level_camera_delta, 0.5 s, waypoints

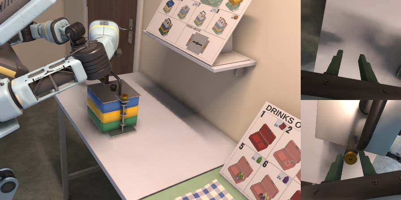R -155 534 1172, -1 100 0, -48 0 -88, 36. L -277 604 1366, 16 98 11, 57 0 -82, 36. Base. Camera 711, 4 48 88, 100 -9 0

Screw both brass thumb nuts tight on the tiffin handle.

R488457482500462500500 B500500500
